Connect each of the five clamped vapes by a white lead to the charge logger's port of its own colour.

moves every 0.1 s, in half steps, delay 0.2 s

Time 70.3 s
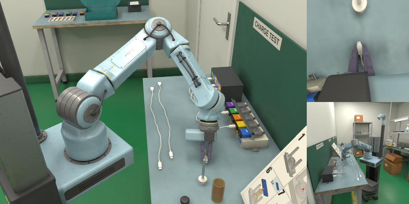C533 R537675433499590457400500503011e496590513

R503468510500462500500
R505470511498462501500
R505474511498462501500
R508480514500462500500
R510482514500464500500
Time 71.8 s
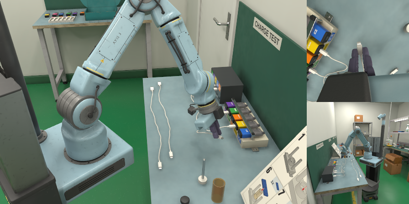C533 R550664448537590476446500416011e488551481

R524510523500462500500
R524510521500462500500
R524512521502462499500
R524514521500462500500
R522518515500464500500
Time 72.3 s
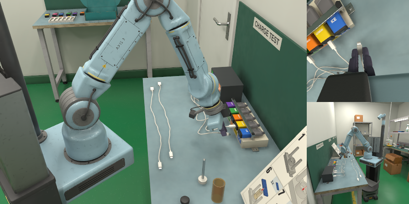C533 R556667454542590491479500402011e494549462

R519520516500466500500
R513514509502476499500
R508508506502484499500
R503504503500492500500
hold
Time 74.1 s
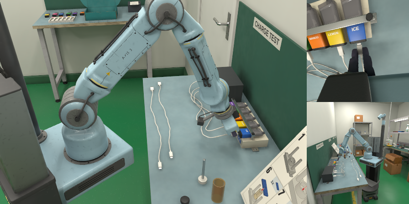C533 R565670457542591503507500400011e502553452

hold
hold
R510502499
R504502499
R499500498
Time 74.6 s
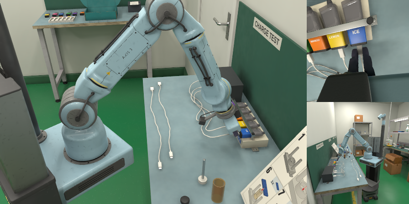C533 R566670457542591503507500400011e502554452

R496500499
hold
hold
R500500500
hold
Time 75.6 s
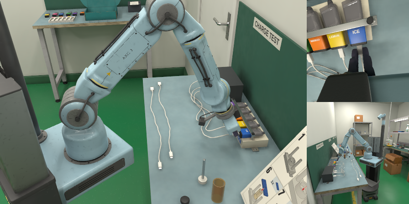C533 R566670458543590503507500400019e502554451

hold
hold
hold
hold
hold
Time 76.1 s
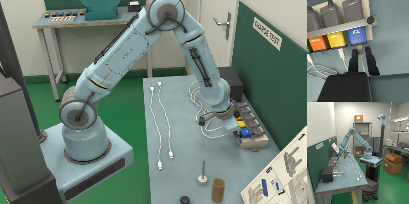C533 R566670458543590503507500400017e502554451

R491488498
R481476499500502500504
R474470496500512500500
R470474497500522500500
R464474497500530500500
R459474492501536502500
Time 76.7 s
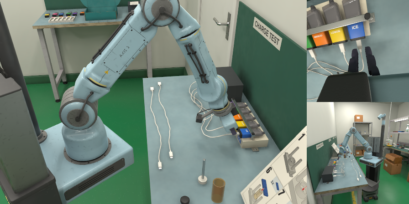C533 R562666457543590501501500400017e496549455

R459478492501538502500
R461484494500538500500
R459488494500538500500
R457490493500540500500
R455494493500538500500
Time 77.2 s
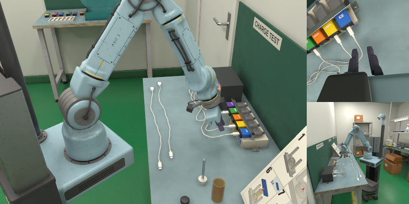C533 R551660455541590487468500405021e484546475

R450496492501538502500
R446502491501538502500
R444504492500538500500
R444508490500538500500
R442512492501538502500
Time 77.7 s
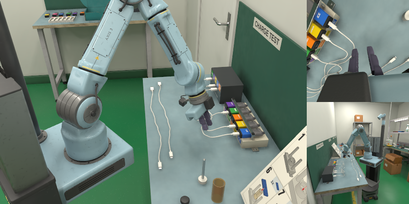C533 R538659453533590473437501423021e474550494

R444514492501538502500
R448514491500538500500
R450516490500538500500
R452520492501538502500
R454522491501538502500
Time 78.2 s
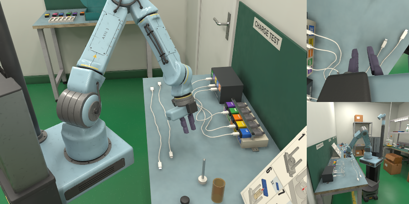C533 R523661450522591464413501450021e468558509

R456522491499538502500
R460524490498536501500
R465524493500532500500
R474518494502524499500
R484512496501516502500
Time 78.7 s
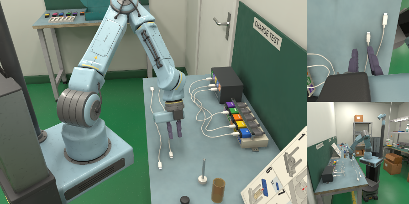C533 R511668448508590458401500483021e467570519

R493506498
hold
hold
hold
hold
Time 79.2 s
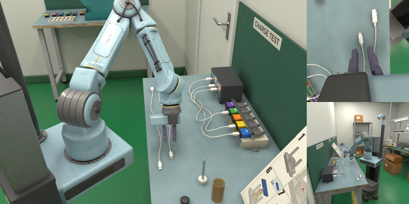C533 R508670447503591458400500493021e468572520

R500512494
R499526488
R502538483500502500500e542514487
R501542481e549518483
R502536483e543512483
R499522488e529506486
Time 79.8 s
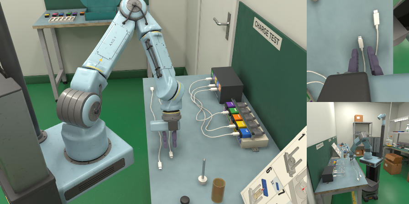C533 R508677444502591458400500494021e477575518

R499510496
R500504500
hold
R500500500500500500479
hold
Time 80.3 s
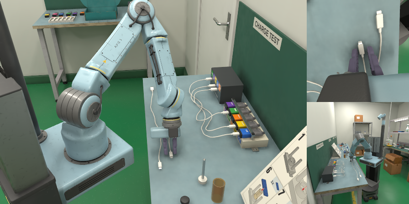C533 R508680442502591458400500494021e481576516

hold
hold
hold
hold
hold
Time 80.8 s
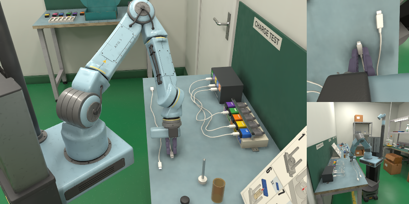C533 R508680442502591458400500494011e481576516

hold
R502488501
R503474503500496500500
R509462510500484500500
R514456515500474500500
R517454518500466500500
R520458522499464498500
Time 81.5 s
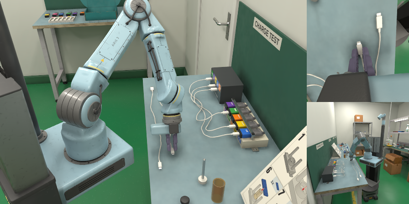C533 R510674444506591458401499485011e474569515

R526464522499464498500
R533470524500462500500
R540476529500462500500
R545482532500462500500
R553488536500464500500
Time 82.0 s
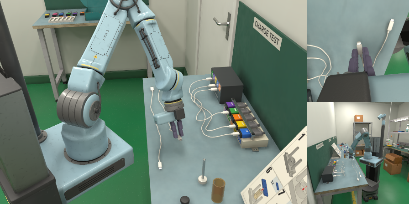C533 R518663451521591463413500450011e466557508

R557492537500464500500
R557496537499462498500
R557498535499462498500
R557498535500464500500
R555500535500464500500
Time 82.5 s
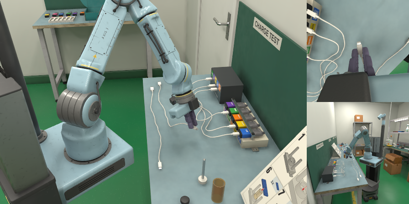C533 R531662460532590471434500425011e470552501

R555502535502462499500
R555502535502462499500
R555506537500462500500
R549512537500464500500
R545518532500464500500
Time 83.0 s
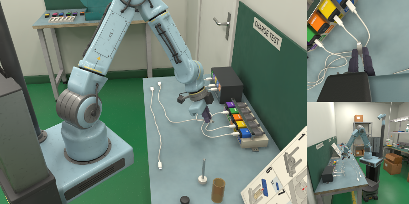C533 R546662469539591484463500407011e480550490

R541520531500462500500
R536526528500464500500
R529526525500468500500
R519522518502476499500
R509514512502486499500
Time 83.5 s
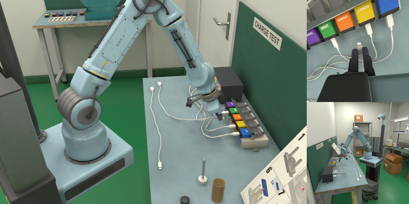C533 R558669479542591499499499400011e493553477

R505506505499494498500
R501502502500498500500
hold
R499500498500500500500
hold
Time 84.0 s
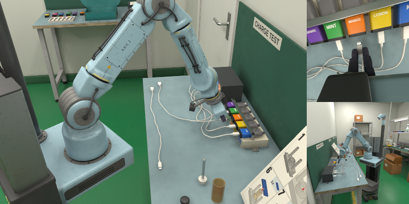C533 R560671480542591503506500400011e496554473

hold
hold
R508500500
R515498500
R517500502
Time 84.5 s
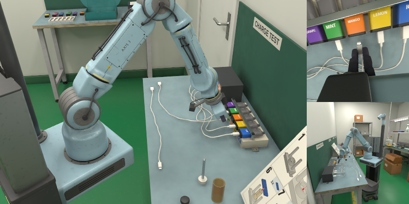C533 R561671480542591503506500400011e496554473

R517500502
R517500502
R517500502500498500500
R521500501
R523500502
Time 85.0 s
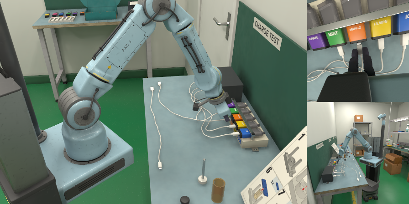C533 R563671480541591503507500400011e497556476

hold
hold
R509500502
R502500501
R498500501
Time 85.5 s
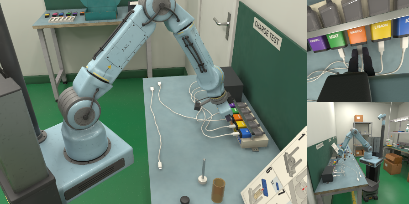C533 R564671481541591503507500400011e497556476

R496500499
hold
hold
R500500500
hold
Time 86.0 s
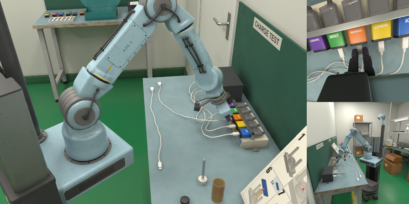C533 R564671480542591503507500400011e497556475

hold
hold
R500500500500500500510
R500500500500500500506
hold
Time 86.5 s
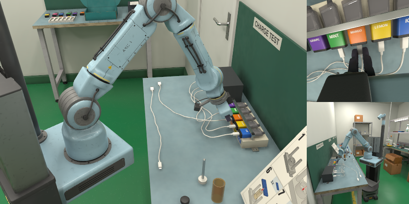C533 R564671481542591503507500400017e497556475

hold
hold
hold
R492488500
R483478505500500500508
R473472515500492500500
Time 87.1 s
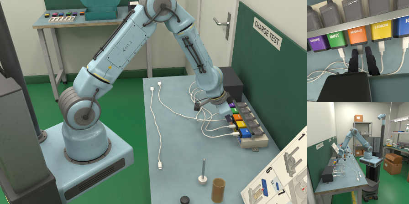C533 R564670481542591503507500400017e496555475

R466474527500482500500
R455470541502474499500
R445470551502468499500
R445472558499464498500
R445478560499464498500
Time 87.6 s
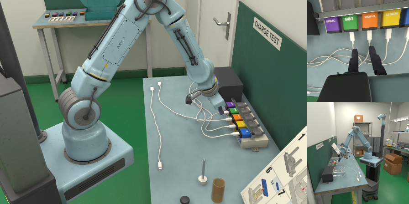C533 R552661491541590513528501404025e488547472

R445482566502464499500
R445488568502464499500
R446496570502464499500
R445502574502464499500
R449504573502464499500
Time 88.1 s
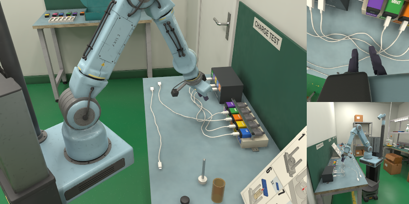C533 R538658507536590525556501417025e483543469

R447506576500462500500
R449508575500464500500
R449508575502464499500
R447508574502464499500
R449506573502464499500
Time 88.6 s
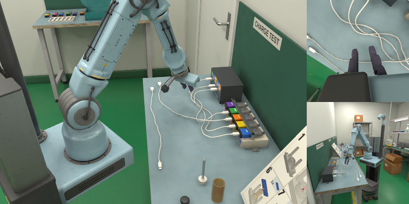C533 R524659527526589537580501441025e483545473

R447506574502464499500
R448508571502464499500
R448512571501464498500
R451518573501464498500
R453522572502464499500
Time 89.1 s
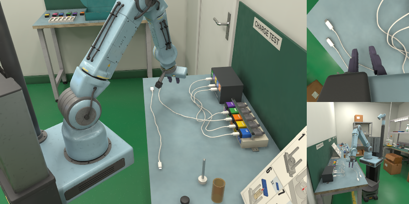C533 R508662549512588545597500474025e484549481

R453524566502464499500
R458526560500468500500
R465526550500472500500
R476520535502480499500
R487512520502488499500
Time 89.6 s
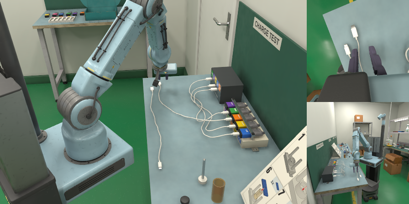C533 R497668564499588547600500502025e488557492

R492506510
hold
hold
hold
hold
R500512508
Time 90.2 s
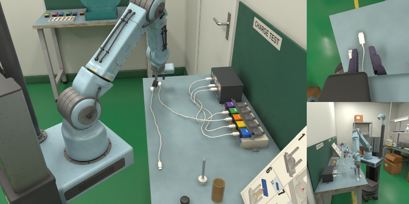C533 R495670567496588548600500508025e489560493

R500524515
R500538523500502500500
R498544525
R497538521
R499524513
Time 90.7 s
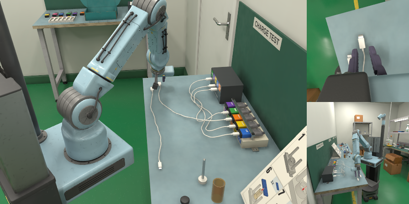C533 R495679572497588548600500507025e491566499

R502510506
hold
hold
R500500500500500500475
R500500500
hold
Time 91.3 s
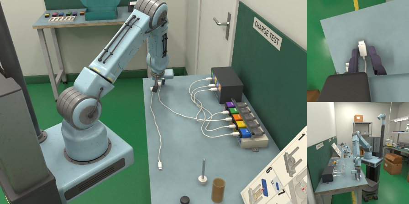C533 R495681573497588548600500507025e491569502

hold
hold
hold
hold
hold
hold
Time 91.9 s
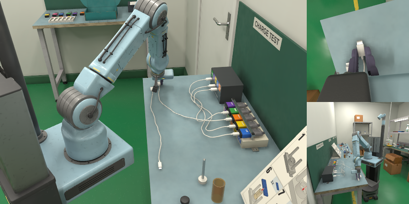C533 R495681573497588548600500507015e491569502

hold
R499486498
R497470495500504500500
R491452488500514500500
R485440483500524500500
R483428475500532500500
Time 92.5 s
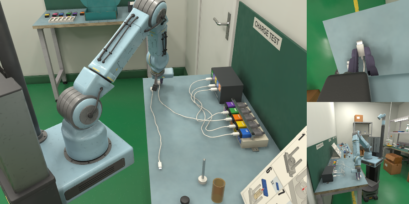C533 R495677572498588548600500504015e487563500

R484422471500538500500
R493428467500538500500
R507440465500538500500
R527456462500538500500
R541468460500538500500
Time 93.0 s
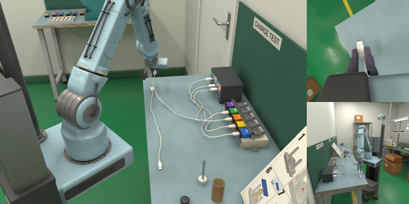C533 R492658564513588546596500473015e466546494

R561482455498538501500
R575492454498540501500
R581498454500538500500
R581500452500538500500
R584502449500538500500
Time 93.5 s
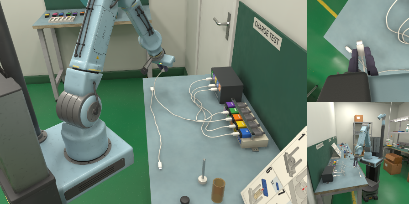C533 R509652552530588537578500438015e460543493

R581504452500538500500e502516522
R582510456500538500500e504522532
R577516462499538498500e510528537
R575526464499538498500e517538543
R573536469500538500500e521546550
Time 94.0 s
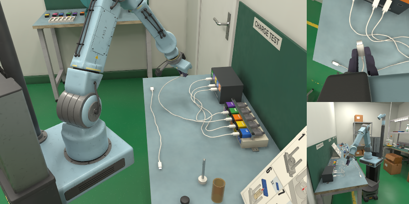C533 R531654539541588524551500414015e462548499

R572548475500538500500e525558556
R569554478500538500500e527568557
R561552480500534500500
R552546485500530500500
R538534488500522500500
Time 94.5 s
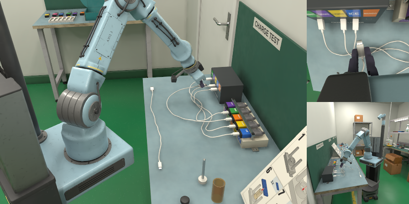C533 R548665533546588510521500402015e469564513

R523522494499514498500
R510508497
R502502501
hold
hold
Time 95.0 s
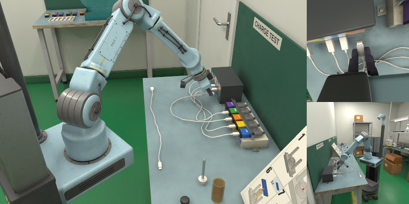C533 R556671531548588503507500400015e471572519

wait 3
R508500500
R516498500
R520498499
R518500499
R518500499
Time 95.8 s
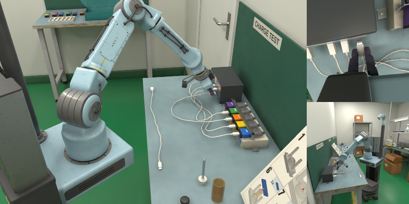C533 R559671531548588503507500400015e472573519

R517502502
R519502501
R521502501500500500500
hold
hold
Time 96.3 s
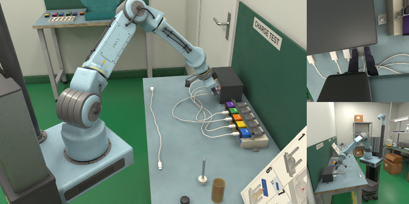C533 R561671531546589503506500400015e474574519

R508502500
R502502500
R498502499
R496502499
hold
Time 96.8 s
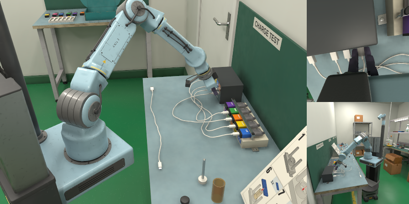C533 R561671531548588503507500400015e474574519

hold
R500500500500500500500
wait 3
R500500500500500500510
R500500500500500500506
hold
hold
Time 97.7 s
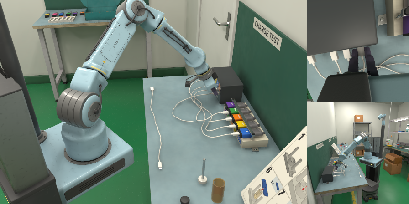C533 R561671531548588503507500400021e474574519

hold
hold
R490488501
R480478501501498502504
R468472504500490500500
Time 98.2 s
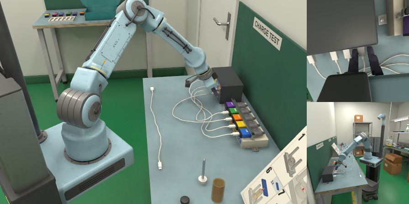C533 R560669531548588503507500400021e473573519

R463474508498480501500
R454474512498470501500
R448472514500464500500
R446474514500462500500
R444480516500462500500
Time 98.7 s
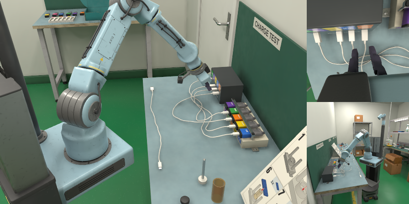C533 R549663534546588513528500404025e469560509

R443486519498462501500
R440488517498460501500
R437494518501462502500
R435500521501462502500
R429504522500462500500
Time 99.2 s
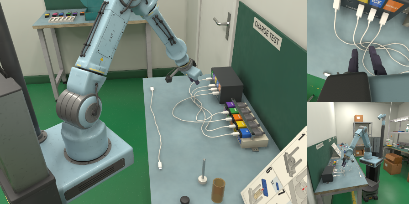C533 R531659539537588529563500422025e472549495

R429506522500462500500
R433508521501462502500
R435508521501462502500
R435510521500462500500
R435512521498462501500
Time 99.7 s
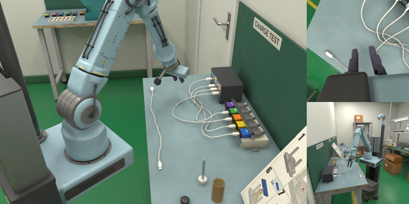C533 R513660545524588540586500449025e476547486

R438516522498460501500
R440518522501462502500
R440520522501462502500
R440524522500462500500
R443526521500464500500
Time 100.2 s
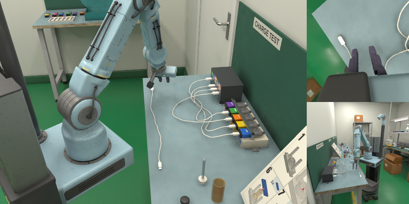C533 R498664550510589546598500480025e482549485

R451526519500468500500
R466518513500476500500
R478512510501484502500
R491506504
R498502501498498501500
